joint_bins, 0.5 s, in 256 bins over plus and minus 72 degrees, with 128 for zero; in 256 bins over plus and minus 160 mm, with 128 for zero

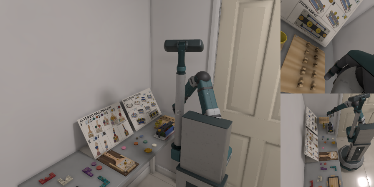R joints -50 26 109 7 -15, 427 440 104, 14 -8 -99, 48 88 0, 24, tips 15 20 125, 15 74 125, 6 43 74. Torso joints 614. Base. Camera -1021 -301 870, 74 59 -33, 62 -79 -3

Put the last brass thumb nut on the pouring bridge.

140 144 117 123 122 65 128 128 128 128 128 128 128 128 128 128 128 128 128
